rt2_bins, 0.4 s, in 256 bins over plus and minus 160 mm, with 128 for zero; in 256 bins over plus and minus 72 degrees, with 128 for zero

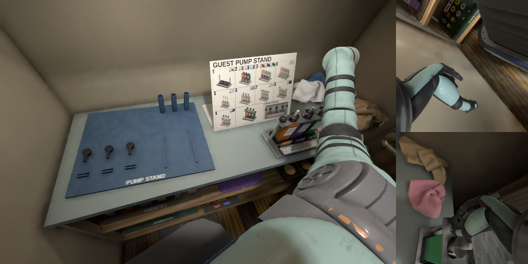R 228 -782 984, 0 1 -100, -80 -60 -1, 26, tips 13 19 104, 21 58 105, 5 58 106. L 24 325 527, -48 23 -84, -86 5 50, 39, tips 13 -4 104, 12 -75 105, 6 -36 62. Base. Head -31 46. Camera 110 -44 1390, 52 -36 -78, -52 -85 5

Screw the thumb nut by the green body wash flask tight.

0 127 128 130 127 128 212 158 128 128 128 128 129 128 128 129 128 128 128 128 128 128 128 131 128 128 128 128 128 128 128 128 128 128 128 128 128 128
